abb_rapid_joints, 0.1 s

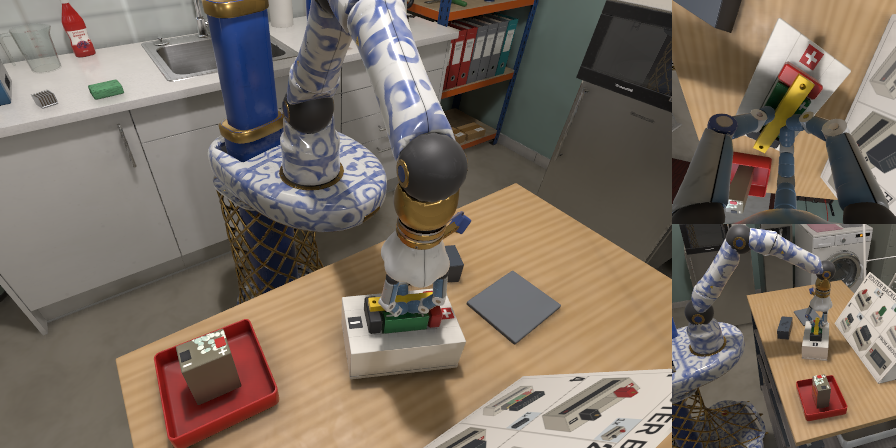R joints 22 30 -6 90 5 63 9, 496 -211 130, -3 5 -100, 78 -63 -6, 11, tips 0 -20 146, 6 8 143, -7 8 142. Torso joints 524. Camera 686 -561 623, -52 54 -66, 72 69 0
MoveAbsJ [22.2,29.6,-6.1,90.2,5.1,63.4,8.9], vmax, fine, tool0;
g_MoveTo 11.3;
Set_thumb [0.0,-20.3,146.4];
Set_index [5.7,8.3,142.5];
Set_middle [-6.5,8.3,142.2];
Set_torso [524.1];

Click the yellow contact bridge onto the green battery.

MoveAbsJ [22.1,29.8,-6.1,90.8,5.1,62.6,8.9], vmax, fine, tool0;
g_MoveTo 0.0;
Set_thumb [0.0,2.7,133.4];
Set_index [-9.8,-7.2,128.0];
Set_middle [10.5,-6.7,126.7];
